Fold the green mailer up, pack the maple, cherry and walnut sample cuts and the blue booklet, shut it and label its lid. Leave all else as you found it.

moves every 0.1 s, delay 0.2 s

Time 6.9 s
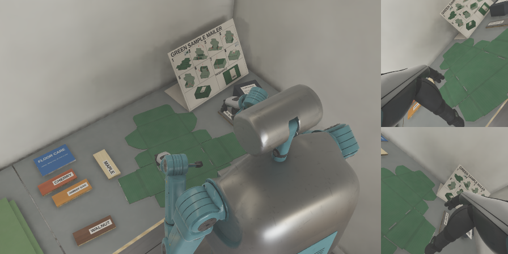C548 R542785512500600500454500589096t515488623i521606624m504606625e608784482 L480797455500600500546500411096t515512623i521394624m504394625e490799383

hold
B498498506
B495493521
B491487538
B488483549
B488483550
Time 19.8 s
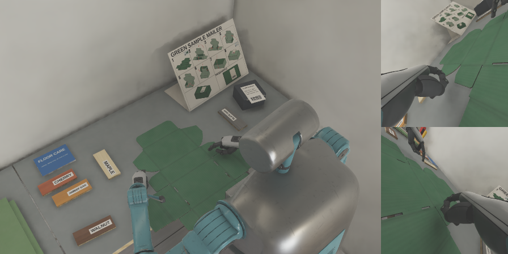C548 R540834502475596509410474534000t533578595i529610621m505540564e645803473 L450834463497597523510524403000t533422595i529391621m505460564e467797358

R511502468500486503500 L477500492502514500500
R506501484499493501500 L489499497501508500500
hold
L501500501500500500500
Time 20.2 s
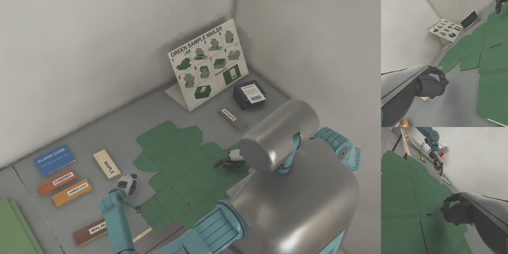C548 R544835487470595505406469513000t533578595i529610621m505540564e653798474 L441834459503597526490526404000t533422595i529391621m505460564e461791358

R500501500500500500500
hold
L500500500
Lt501499500i500498499m500500501
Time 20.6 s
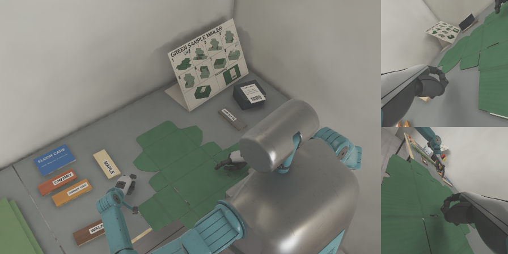C548 R544835486469595504406469512000t533578595i529610621m505540564e653797474 L440834459503597526488526404000t533422595i529391621m505460564e461791359

Lt509494497i500489495m500503515
Lt518487494i499480489m500480551
Lt520482487i498477485m499424557
Lt514480481i498479482m499389520
Lt505486484m499414489
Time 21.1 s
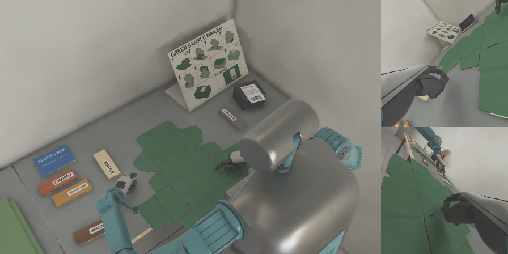C548 R544835486469595504406469512000t533578595i529610621m505540564e653797474 L440834459503597526488526404000t543416593i528379616m505462587e461791359

Lt500492490i500493492
Lt498498498i500497497m500490491
Lt498500501m500493493
Rt501500500i500502499m500500501
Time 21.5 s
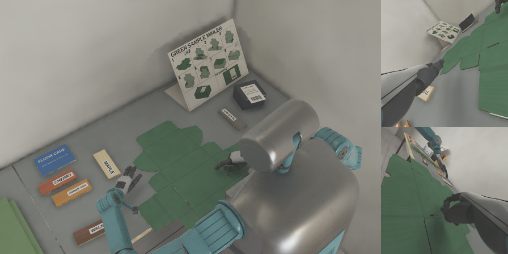C548 R544835486469595504406469512000t533578595i529610621m505540564e653797474 L440834459503597526488526404026t557397574i527358598m504354609e461791359

Rt510504498i499509496m500497515 Lt500499500
Rt518512494i499522487m499520551
Rt519519487i498525483m499576557
Rt513520481i498522481m499611520 Lt499500500
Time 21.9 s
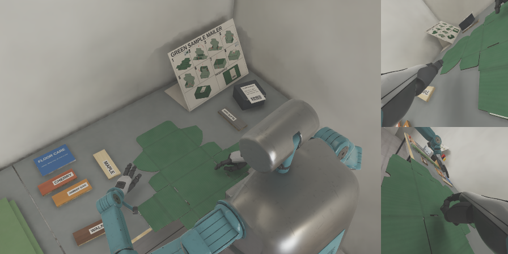C548 R544835486469595504406469512000t536579595i529613620m505539568e653797474 L440834459503597526488526404029t556396575i527357597m504347603e461791359

Rt505514484m500590485 Lt500500501
Rt500508490i499505494 Lt499500500
Rt499504495i500502497m500512489
Rt499502499i500501499m500504496
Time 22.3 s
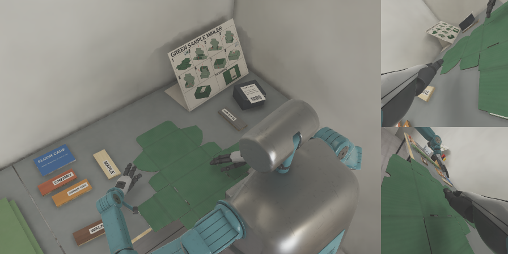C548 R544835486469595504406469512026t557601577i527641599m504641614e653797474 L440834459503597526488526404029t556396574i527357597m504347602e461791359

R503505490500496501500 L495505502501504500500
R510513473500490502500t499499502 L487514506502510499500
R515518459500486503500m500500499 L483521509503514499500
R517520454500484504500 L485523510504513499500
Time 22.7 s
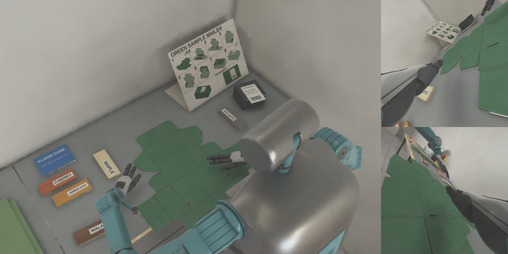C548 R545836485469595503406469510029t556604573i527643597m504653602e654797474 L439834459504596526486527405029t555396574i527357597m504347602e461791360

R515521460500486504500t501500500 L490523509504510500500
R512523470499489503500 L494523508502507500500
R507523481499493501500 L497518506501504500500
R503521492 L499509504
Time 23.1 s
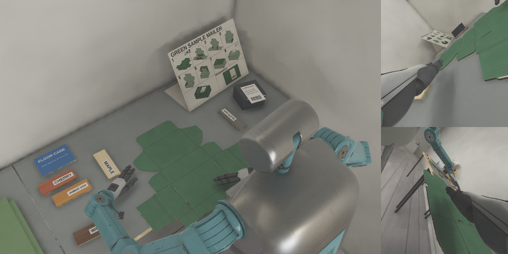C548 R551844467464593497407464490030t555604575i527643597m504653602e660792474 L434844463511595530470532410029t555396574i527357597m504347602e461793374

R500518497
R500517500m500499501
R500514500m500499502
R500508500m500499502
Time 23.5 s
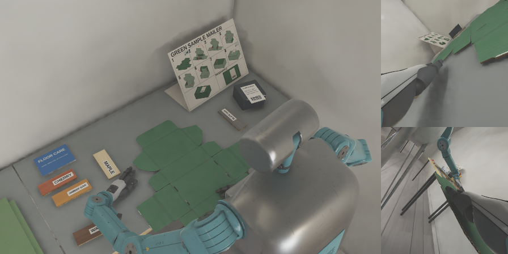C548 R553852462463593494409462485031t556604575i526644596m504655600e659792475 L433848465512594531466533412029t555396574i527357597m504347602e462793380

Rm501498503
Rm501497504
hold
hold
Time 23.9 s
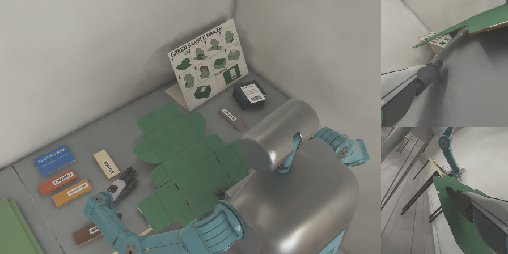C548 R553856462463593494409462485031t556604575i526643597m504656599e658793476 L433848465512594531466533412029t555396574i527357597m504347602e462793380

L505501512
L511501525501501500500
Rm500497504 L514501531501502500500
L513501531501502500500
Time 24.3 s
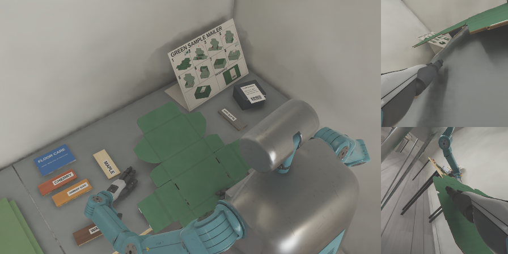C548 R553856462463593494409462485031t556604575i526643597m504656600e658793476 L434848467512594531467533412029t555396574i527357597m504347602e462793381

Rm500496504 L513502531
R500500500m500495505 L513501529500501500500
R500494500500501499500 L508501518500501500500
R499488500500503499500m499495504
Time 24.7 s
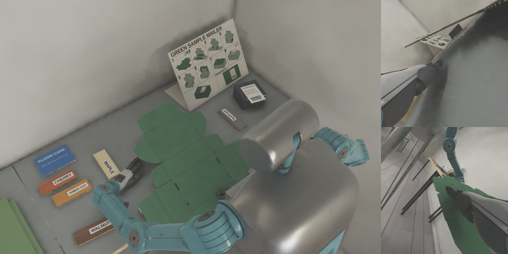C548 R553856462463593494409462485030t556604575i526643597m505655601e658793476 L440849480513594532464534413029t555396574i527357597m504347602e465792393

R498484500500504499500 L500500500
R498484501500505498500m498497503
R494487503500508498500m498497503
R489489505500510499500m500502499
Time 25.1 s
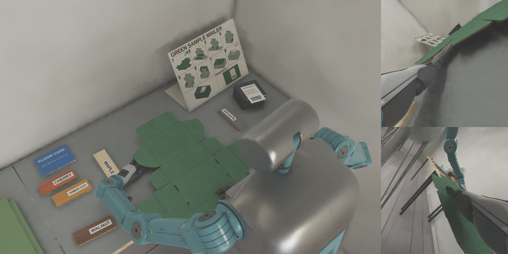C548 R552851462463593495408463488028t556604575i526643597m506651604e660793472 L442849484513594531464534413029t555396574i527357597m504347602e466791398

R484492507500513499500m500503497 Li500499499
R480495510500515499500m500504496
R478497512500517498500
R478498512500517498500
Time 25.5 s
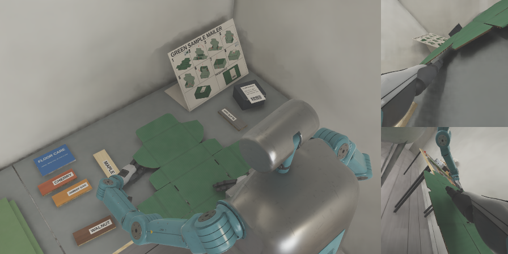C548 R548847464465594500406465501028t556604575i527643597m504651605e658799461 L442849484513594531464534413029t555396574i527357597m504347602e466791398

R480500510500516499500
R483503508501513499500
R489508505501509499500
R493512503501506500500
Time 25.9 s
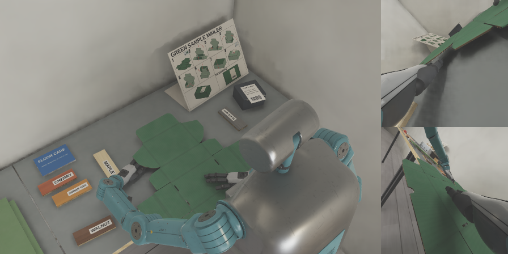C548 R539846469468594507408467523029t556604575i527643597m504653602e647809444 L442849484513594531464534413030t555396574i527356596m504347602e466791398

R497515501500504500500 Li500501501
R498516499
R500512499500501499500
Rm500498503
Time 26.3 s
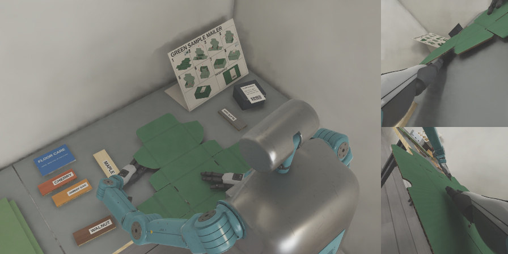C548 R536850471469594511411467532031t556604575i527644596m505655599e641811436 L442849484513594531464534413030t555396574i527356597m504347602e466791398

hold
Ri500496505m500496505 Li501499499
Ri500495506m499495507 L501499502
Rm499494508 L506498509
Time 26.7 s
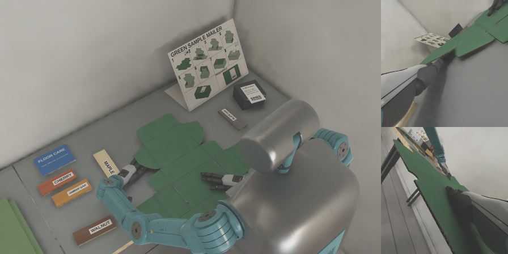C548 R536852471467593512412465533033t556604574i527647593m505657597e641811435 L442849484513594531464534413029t555396574i527357597m504347602e466791398

Ri500494507 L513495517500501500500
Ri501494507 L517487517500502500500
Ri501493508m500494507 L518478513500502500500
R501506499 L518473506500504500500t499499500
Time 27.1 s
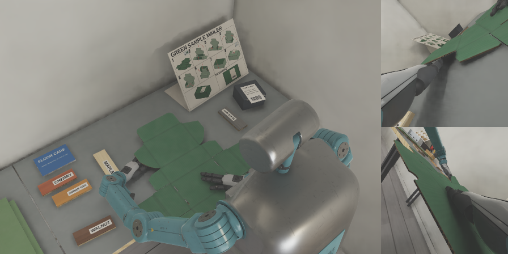C548 R535852471466593513413464533032t556604574i526646594m504657598e641811435 L446848489514594531463534414030t555396574i527357597m504347602e467791399

Ri501493508m501494507 L518470501500506500500t502500500e491498486
Ri502492509m501493508 L516468494499508500500t501499499i499500500e488495485
Rm502492509 L515469488498510500500t504501499
Ri502492509m502491509 L516472483496511499500
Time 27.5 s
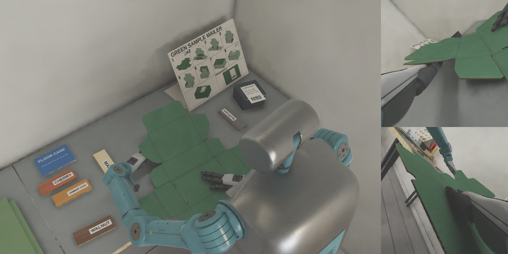C548 R535851471466593513413463533032t556604574i526645595m503656598e641811434 L453836490515594530458534416029t553396575i527356597m504347602e465791396

Ri502492508m502491509 L517476480493511497500
R502508498498499495500m502491509 L517482479491510494500t504500498
R502508498m501491509 L517487479489509492500
Ri501493508m501491510 L518491478486506491500
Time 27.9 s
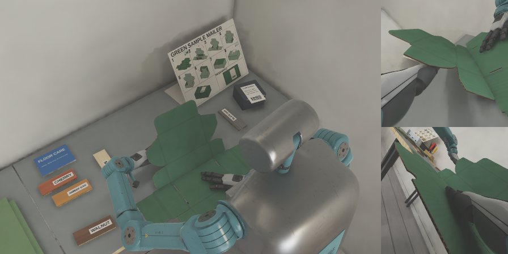C548 R535851471465593513413463533030t556604574i527644597m504654601e641811434 L460825483521596520446529421029t554396575i526356597m504347602e461788391

Rm501490510 L517494478484504490500t503501499
L516497478484502489500
Ri501494506 L516498478484501489500t504501500
L517499477484500489500t503501500
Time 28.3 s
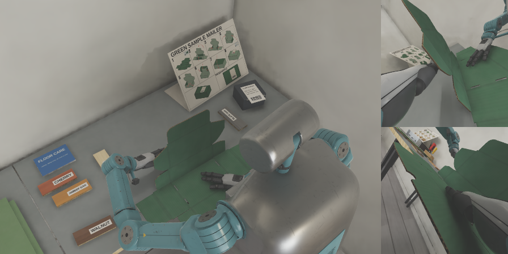C548 R535851471465593513413463533030t556604574i527643597m505654601e641811434 L468822472535594498443520420029t555395574i526356597m504347602e459786390

Ri501494506m501490510 L517499477483499490500t503501500
Ri501493507 L516499478483499490500
Rm501490511 L516500478483498491500t503502501
L518500479483497493500
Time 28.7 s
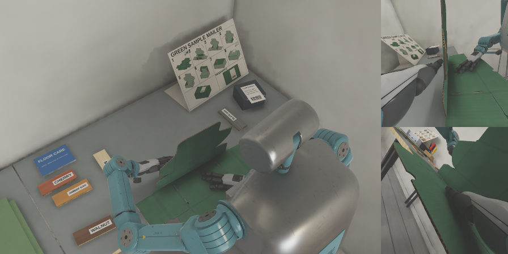C548 R535851471465593513413463533030t556604574i527643597m505653601e641811435 L475821462548585477446508416029t555395574i526356597m504347602e458787388

Ri501493506 L520499481484497496500
L521498485485497499500
Ri501494506m501491509 L521500489486498502500e498498495
L518504493491499505500
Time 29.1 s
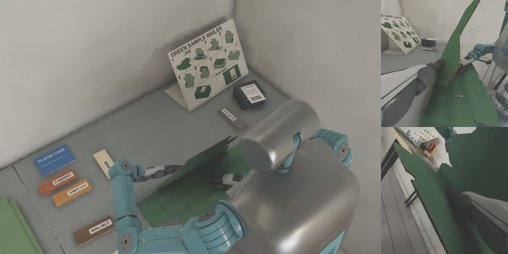C548 R535851471465593513413463533029t556604574i527643597m505654602e641811434 L483820453556573461450492414030t557397574i526356597m504347602e458788384

Ri500494506 L514510496496501508500t500500501
Ri500493507m500490510 L511517499502503510500t498499500
L508519501505504511500
Ri500494507 L504513501504503507500i501501502
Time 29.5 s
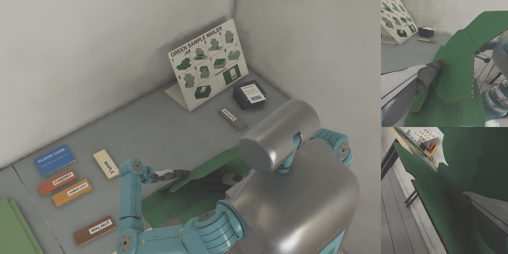C548 R535851471465593513413463533030t556604574i527643597m505654601e641811434 L490822450551573454453479415032t558397575i526356596m504345601e458788382

L501505501500501502500
Rm501490510 L498498503495498494500i501501501m500503504
L495493508491497488500i500502502m499504505
L491492512490497487500
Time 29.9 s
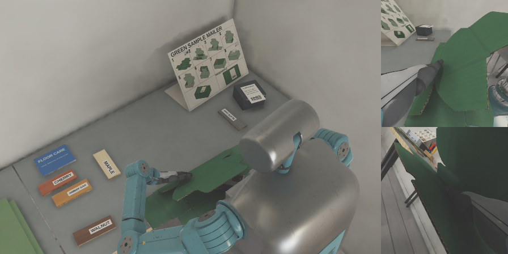C548 R535851471465593513413463533030t556604574i526643597m504654602e641811434 L491826451545578457453480414031t556396574i527356596m505344599e459789381

Ri501494506 L488493515493499488500
L487496516498501492500m499501501
Rm501489510 L487499516501502496500i499498497m500499499
L487503514504502499500i499498496
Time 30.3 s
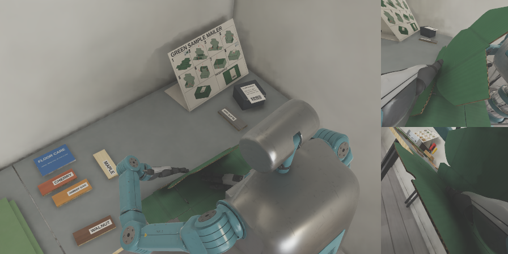C548 R535851471465593513413463533029t556604574i527643597m504654602e641811434 L488823455559564451452479415028t556396574i527359600m504348604e460788389

L488506513507502501500i499498496m500499498
L490508512510501503500i500497496
Rm501489511 L492508511511500505500
Ri501495505 L493508509510500505500
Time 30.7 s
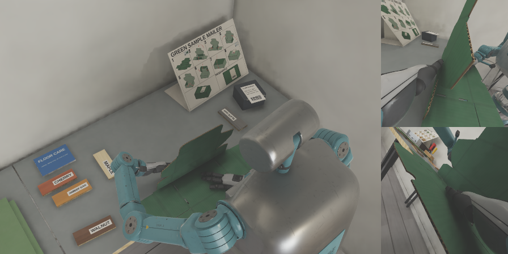C548 R535851471465593513413463533029t556604574i527643597m504653602e641811434 L483824461559566454449486415028t556396574i526359601m504347603e461786397

L494508508509500505500
L495509508509500505500
L495508507508500505500
L496508506508499504500
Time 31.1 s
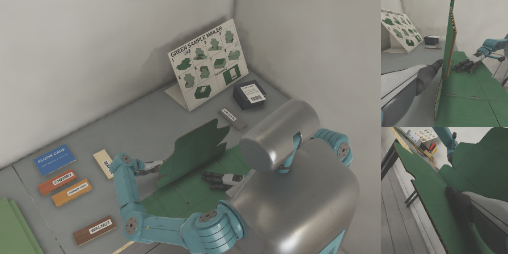C548 R535851471465593513413463533029t556604574i527643597m504653601e641811435 L480828466554576464450495414028t556396574i526359601m504347602e462787397

L496507505507499504500
L496507504507499505500
Rm501489512 L496507505507499505500t499500500
L494505506508499505500
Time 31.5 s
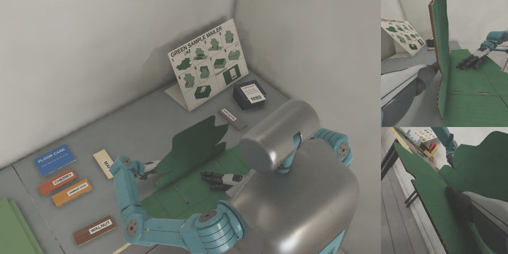C548 R535851471465593513413463533029t556604574i527643597m504653601e641811435 L478831469549583474451502413028t556396574i526359601m504347602e462788395

L491502508509499505500
Ri500496505 L490501508509498505500
Rm501488512 L490502508509498505500t501500500
L490502508510499505500
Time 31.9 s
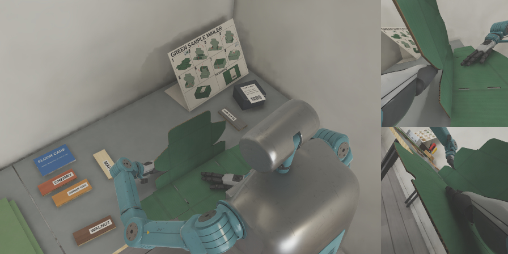C548 R535851471465593513413463533030t556604574i527643597m504654602e641811434 L475833472544589485452509413028t554396574i526359601m504347602e462789393

L490501508510499505500t500500501
Ri501496504 L490501508510498505500t501500500
L490502508509498504500
L490502508509499504500t499500500
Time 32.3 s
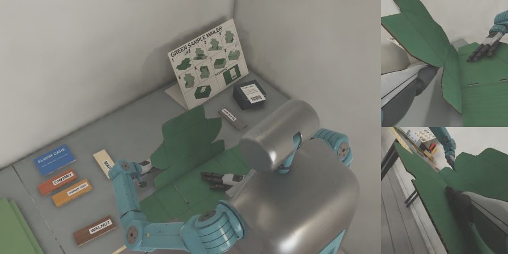C548 R535851471465593513413463533030t556604574i527643597m504654602e641810434 L470833476537593499453518414028t555396575i526359601m504347602e463790391

Rm501487511 L489502508509499505500t502501500
L488503506509498506500t501500500
Ri500496504m501489510 L486504505508497506500
Rm501488511 L484505503508497506500t499500500
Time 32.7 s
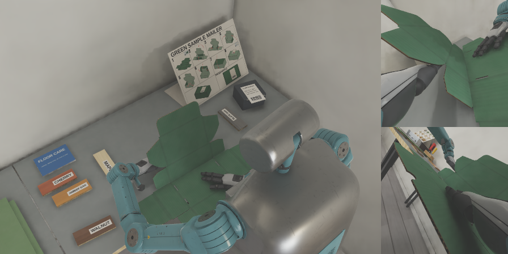C548 R535851471465593513413463533030t556604574i527643597m504653602e641810434 L466834479531594512453526416028t556396574i526359600m504347602e463791390

Rm501487512 L482505501507497506500t501500500
L480506496506498506500t499500500
L478506491505498506500
L475505482503500505500t499500500e493497485
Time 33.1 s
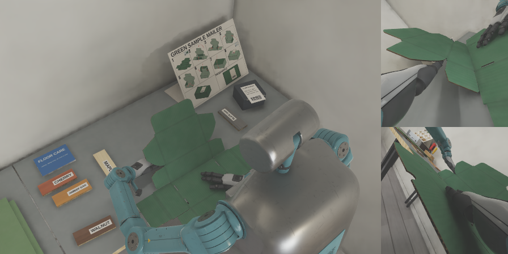C548 R535851471465593513413463533029t556604574i527643597m504653601e641811435 L459836481522595523454531417028t556396574i526359600m504347602e464793387

R502508498 L473504474501502504500e491494484
R503503497m501487513 L470504465499503502500e490492483
R504497496 L468504460498504501500
R504492496 L467503457498505501500
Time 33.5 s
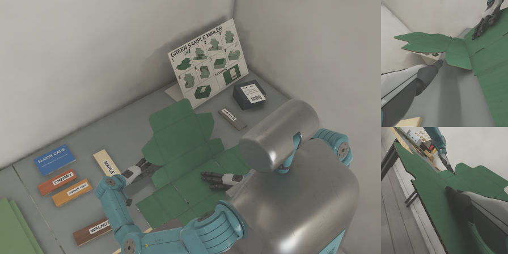C548 R535851471466593513413463533029t556604574i527643597m504653602e641811435 L448838472516595527451531418028t555396574i526359600m504347602e461792382

R503491496m501490509 L470502460498505501500
R502494497i500502498m501492507 L482502475
Ri500504496m501497503 L493501491
Rm501500501
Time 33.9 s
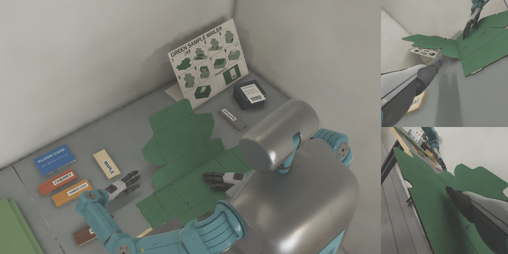C548 R536847470468594512412466533023t556604574i527640601m505645610e641810434 L435839455516596524446529421028t555396574i526359600m504347602e457788376

Rm501501499
R500500500m501501499 L500500500
R500495500m500502498e499496499 L500495501e503497502
R499487500m500502498e499489500 L500486501500500501500e507492505
R499478500m499505495e500482502 L501478500e509486507
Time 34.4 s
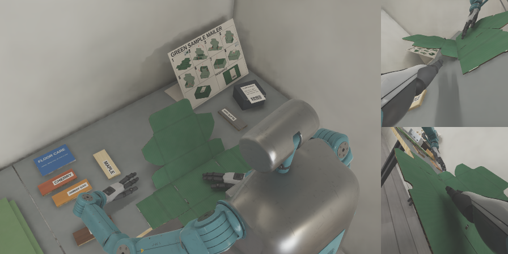C548 R537847470469595511412467533026t556604575i527643597m505646609e641810434 L434839454516596523446528421028t555396574i526359600m504347602e457787376

R500474500501500500500m499505494e501479504 L501474499e508481507
R500473500m499504495e502479504 L500473500e507479507
R500476500500500500500e501479503 L500476500e506479507
R500478500e501479502 L500479500e506479508
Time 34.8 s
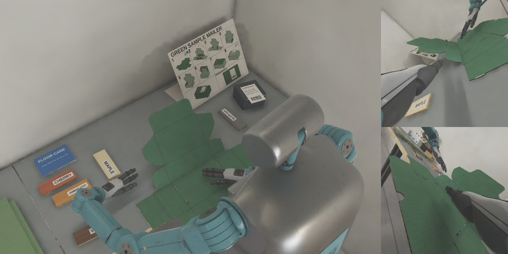C548 R536839470469594512411467533028t556604575i527643597m504651605e641804435 L434831454516596523445528421028t555396574i526359600m504347602e460782378

R501482500e501479502 L500483500e506478509
R500489500e501482503 L500489500e505481510
Re501491502 L501497500e504492507
R500500500 Le501499503
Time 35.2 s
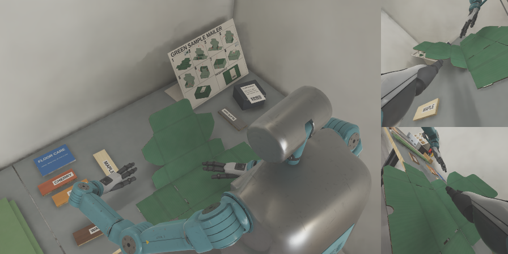C548 R537829470469595512411467533029t556604575i527643597m504653602e642795436 L434821454516596523445528421028t555396574i526359600m504347602e462773381

hold
L499499500500500500500
hold
R507503495500499501500 L506504495499504500500
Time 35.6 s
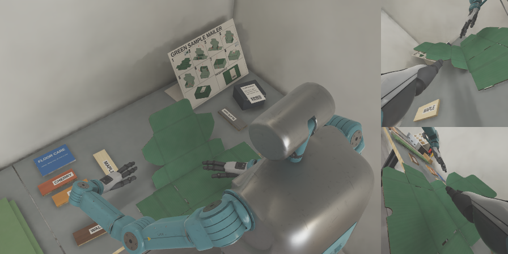C548 R536828470469595512411467533029t556604575i527643597m504653602e642793436 L434821454516596523445528421028t555396574i526359600m504347602e464771382

R520510485500496503500 L520513483498511501500
R532516476501493505500 L532520476498516502500
R536518472501492507500 L537522477499518502500
R536519472501492507500 L538520487500516501500
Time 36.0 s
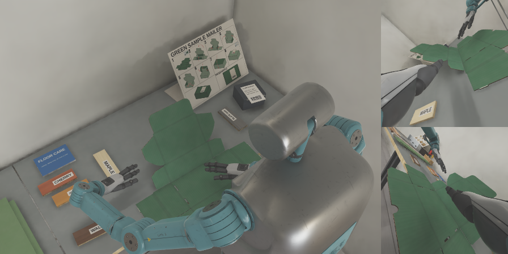C548 R540830467468594511411466531029t556604575i527643597m504653602e647791435 L437823451517596521440527425028t555396574i526359600m504347602e464772381

R535520473501492506500 L540519500501513501500
R535520472502492506500 L542517512502511501500
R536519473502492506500 L544515520503509501500i501497496
R533520475501493507500 L545514524503508501500
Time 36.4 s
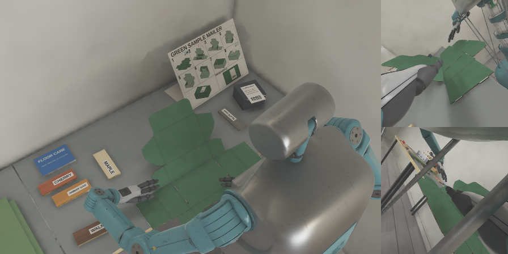C548 R555838455458590508412457520029t556604575i527643597m504653602e663780435 L453832445518597516423524440028t555396574i526359600m504347602e470779375

R526524478501494508500 L545514526503507502500
R517529482501495509500 L543515525504507502500
R508534487501495511500 L539515523505508502500
R501538491501496512500 L533517519505508501500
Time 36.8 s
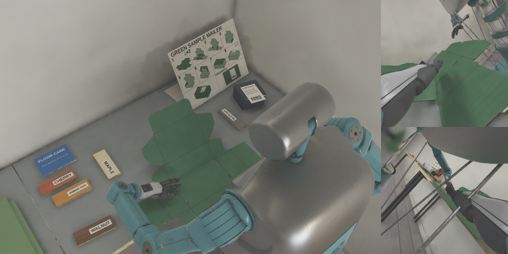C548 R568846444448585506416447510029t556604575i527643597m504653602e669774436 L472838455518597518416525451028t555396574i527359600m504347602e478784379

R496540494500497513500 L524518514505507501500
R489533498500498511500 L515519508504505501500
R478517503 L507520504
R470505508 L502517501i500499498
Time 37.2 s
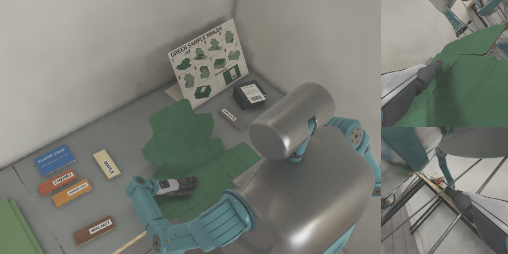C548 R569861440433574504426433505029t556604575i527643597m504653602e658784438 L487845463518596523411526463028t555396574i527359600m504347602e484787386

R468501510 Li501501501m500500501
R474500509 L500509499t502501501i501504504
R486500505500500500500 Li502505505m501502503
Li502505505
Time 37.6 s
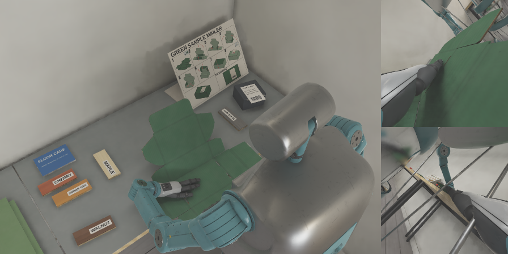C548 R558865442429571504429429504029t556604575i527643597m504653602e647790440 L488850464521594525411529466031t554396573i526354594m504345599e486786389

Lt500501502i502505505
L500508499498500505500i502505505
Lt501501502i502506505m501503503
R500499500 Li502506504
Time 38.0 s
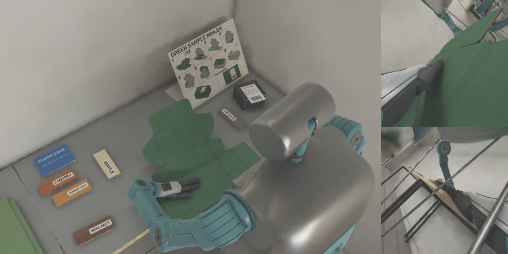C548 R554865444429571504429429504029t556604575i527643597m504653602e645791440 L489850464522594525411530466031t555395574i526355595m504345600e485786390

R501492500500500499500 Li502504502m501504504
R503483500500500497500 Lt502502502i502503501m501504505
R503478501500499495500 Li502504503
R502477503500499494500m500500501 Lt502502503
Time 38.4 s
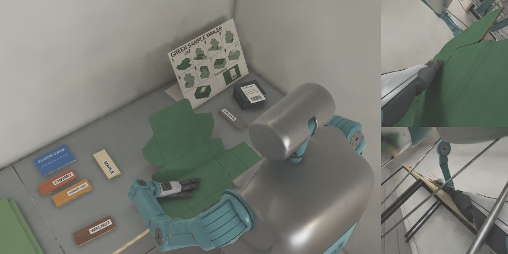C548 R554863443430572504428430504029t556604575i527643597m504653602e647791440 L489850464522594525411530466030t555395573i527355593m504345599e486786390

R501477506500498494500 Li501504505m500506507
R500477508500498494500m500502498 Lt502503503
R498476511499498494500m499502498 Li501504506m500506507
R495474515499498494500 Lt502503504m500507507
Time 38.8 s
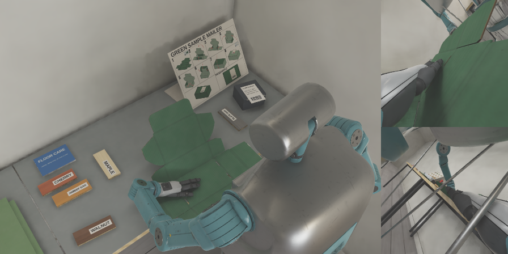C548 R556854445437578502422437502028t556604575i527643597m506650607e656785442 L489850464522594525411530466030t555395573i527355593m504345600e486786390

R492473518500498493500m497504495 Lt501502504i501505506
R490474521500498493500m496506493 Li501505506m501507507
R487478524500499493500m495506492 Lt501503504i501505506
R485483526499500493500 Li501505507m501507507
